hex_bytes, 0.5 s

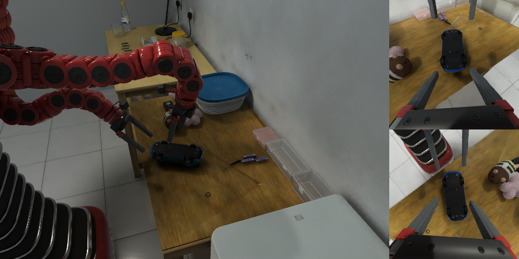R -76 631 795, -25 96 11, 42 0 91, 78. L -197 704 828, 71 68 -15, -20 0 -98, 80. Camera 776, -1 62 79, 100 2 0

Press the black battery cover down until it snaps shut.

7FE80879F8008008000007E57E56A481681C7F4000
